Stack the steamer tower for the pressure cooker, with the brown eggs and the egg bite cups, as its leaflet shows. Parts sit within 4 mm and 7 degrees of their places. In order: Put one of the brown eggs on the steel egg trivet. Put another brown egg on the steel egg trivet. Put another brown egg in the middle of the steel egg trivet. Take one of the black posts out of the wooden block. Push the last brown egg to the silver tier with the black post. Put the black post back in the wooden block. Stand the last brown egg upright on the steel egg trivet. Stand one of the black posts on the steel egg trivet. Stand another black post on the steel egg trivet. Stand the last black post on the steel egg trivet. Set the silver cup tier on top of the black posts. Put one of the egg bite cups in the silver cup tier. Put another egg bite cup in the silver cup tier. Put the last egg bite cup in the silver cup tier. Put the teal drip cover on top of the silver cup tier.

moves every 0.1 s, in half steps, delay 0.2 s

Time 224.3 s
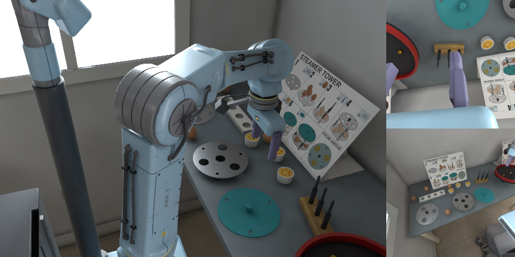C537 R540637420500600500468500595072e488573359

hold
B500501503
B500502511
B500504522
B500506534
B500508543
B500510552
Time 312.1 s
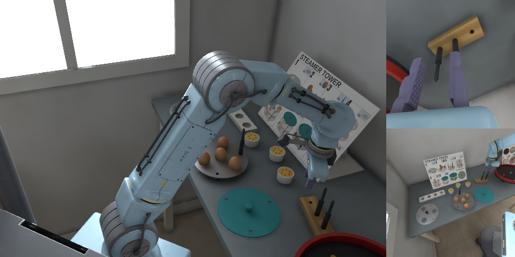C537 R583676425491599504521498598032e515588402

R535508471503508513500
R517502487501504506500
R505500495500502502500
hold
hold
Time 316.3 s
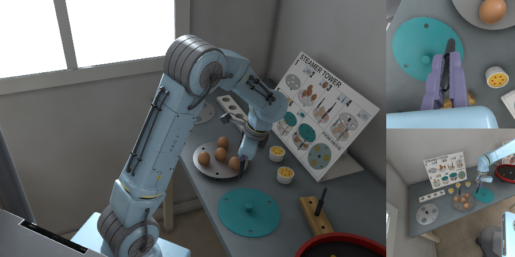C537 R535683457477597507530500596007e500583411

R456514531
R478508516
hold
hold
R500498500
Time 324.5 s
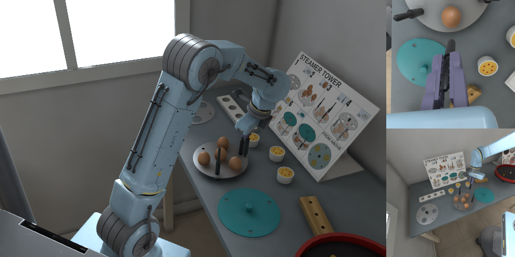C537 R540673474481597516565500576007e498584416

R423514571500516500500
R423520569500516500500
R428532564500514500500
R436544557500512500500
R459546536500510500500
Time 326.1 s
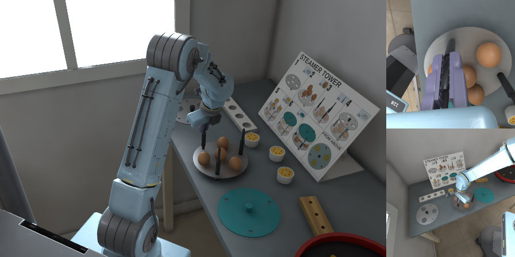C537 R513691498485597520580500560007e490590433

R502506498
hold
hold
R500500500500500500500
R500500500500500500512
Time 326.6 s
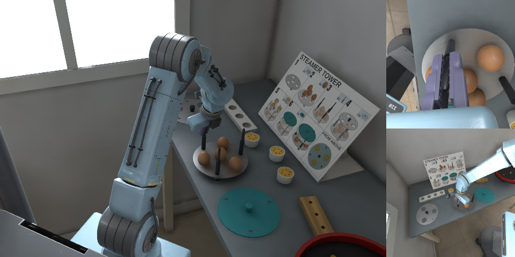C537 R513694498485597520580500560007e491591434

hold
hold
hold
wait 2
R502488500
R503470503
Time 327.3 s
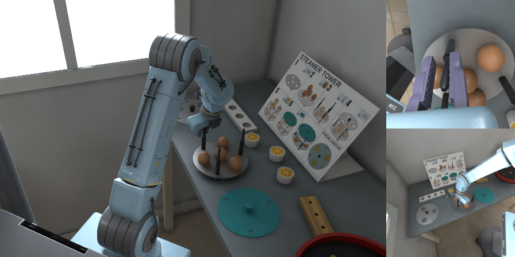C537 R513694498485597520580500560019e491591434

R503444503
R500430508
R496458538500508500500
R494502574500516500517
R491532596500522500500
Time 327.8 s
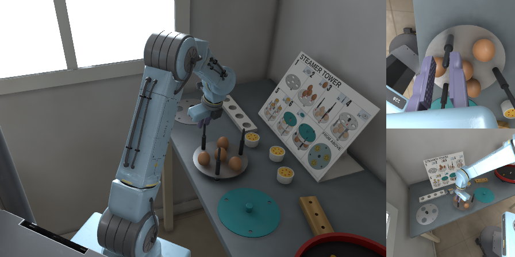C537 R514681500485597521581499559019e488588431

R489542596500526500500
R490546598500528500500e495560577
R490550598500530500500
R491548596500530500500
R488546598500530500500
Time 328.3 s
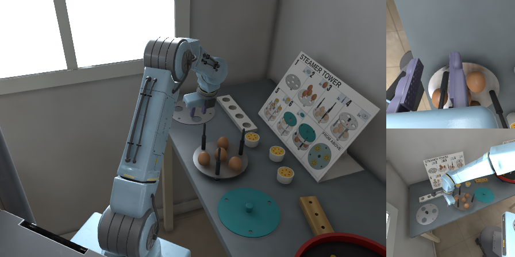C537 R512690526490597523592500539036e486603451

R492546599502528500500
R491542596502528498500
R492534590500524498500
R491530586500520500500
R496522573502516500500
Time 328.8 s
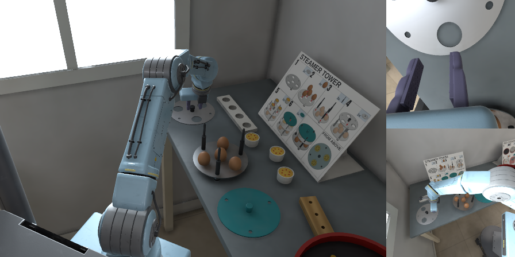C537 R509702552497597524599500513036e481627470

R496514556502512500500
R496506536500508500500
hold
hold
hold
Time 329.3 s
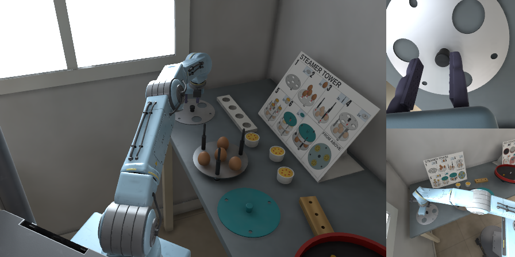C537 R507706567499597524600500502036e482645478

R500504500
R499514496
R498526491
R496530491
R496526491502500500500
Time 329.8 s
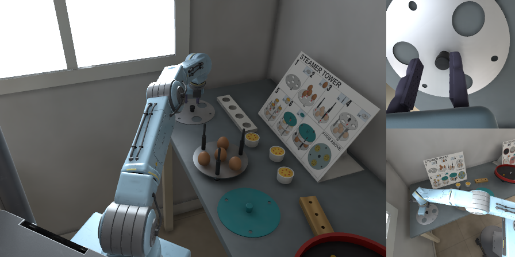C537 R507708566499597524600500502036e481644478

R497520493
R497514495
R498508498
hold
hold
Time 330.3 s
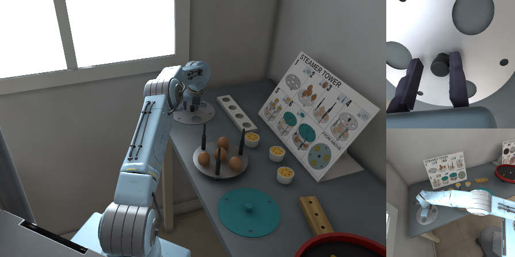C537 R507714564499597525600500501036e480643477

R500500500500500500464
hold
hold
hold
hold
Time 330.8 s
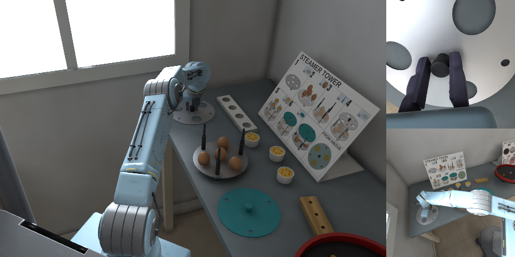C537 R506714564499597525600500502021e480643477

hold
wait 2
R500486500
R500468498500498500500
R501438494500494500500
R503416484500490500500
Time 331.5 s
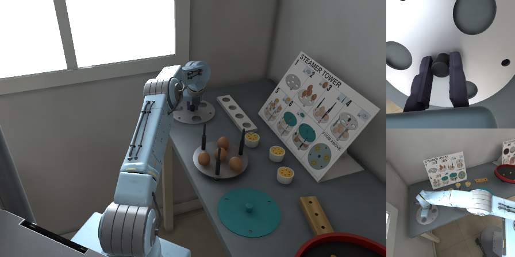C537 R507712564499597525600500502021e480642477

R509406469500486500500
R515408452500484500500
R521418433500484500500
R524432419498482500500
R524444409498482500500
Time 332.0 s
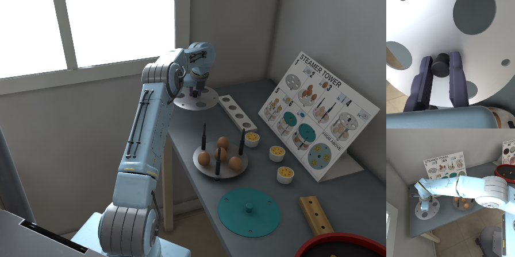C537 R510688554496597525599500515021e481621467

R527456406500482500500
R531466400500480500500e525424426
R531474398498480502500
R532480394498480502500
R529486396500480500500
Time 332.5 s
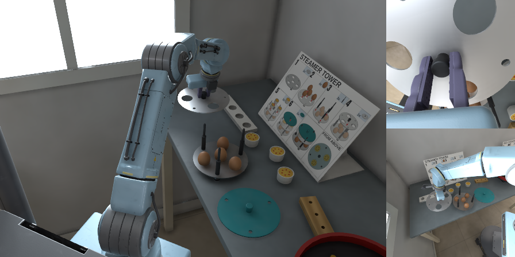C537 R518676528492597524594500533021e486599447

R532492394500482500500
R534498395498482500500
R531504396498484500500
R530510404500486500500
R523512423500488502500
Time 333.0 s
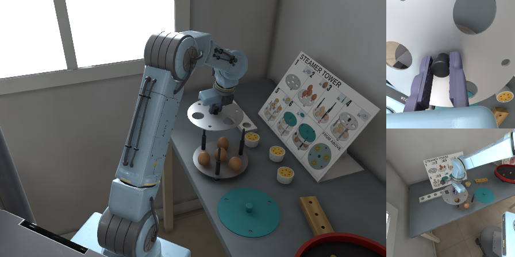C537 R526675499489597522587499549021e490587429

R517512444
R508508473498498500500
R502502490
hold
hold
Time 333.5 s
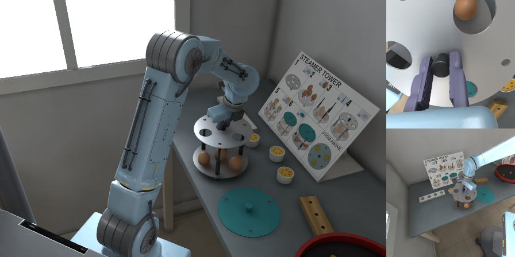C537 R530677486487597521584500554021e491584423

R500508502500500502500
R500518502
R500522500502500502500
R500516498
R500510498
hold
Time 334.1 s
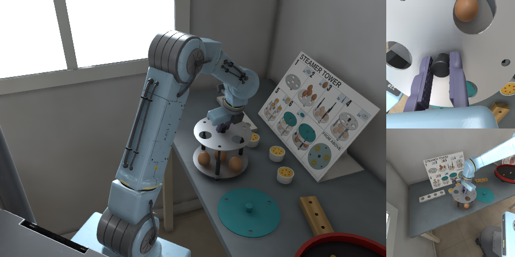C537 R530681486486597521584500554021e493586424

hold
hold
R500512500
R500526500
R500536500
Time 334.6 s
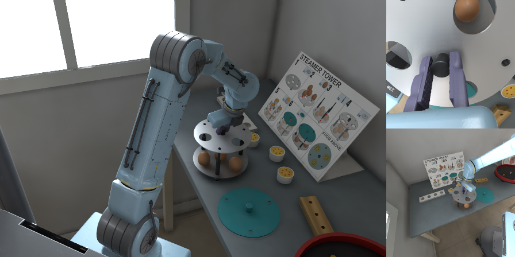C537 R530682486486597521584500554021e493586424

R500536500
R500532500
R500526500
R500518500
R500512500
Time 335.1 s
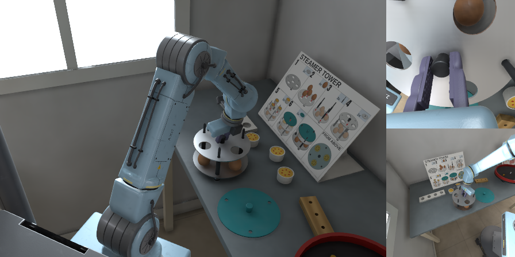C537 R530692486486597521584501554021e496589429

hold
hold
R500500500500500500511
hold
hold
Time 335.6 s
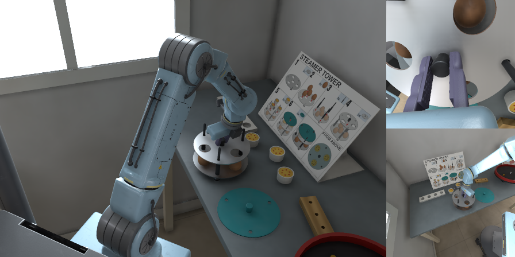C537 R530694486486597521584500554021e497590429

hold
hold
hold
R502488500
R508474502
R523460497498496500500
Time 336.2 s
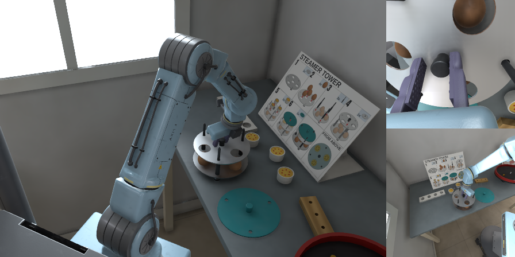C537 R530693486486597521584501554032e497590429

R543458489498494500534
R572478481497490497500
R594504474497488497500
R605522472495486497500
R605528472495484495500
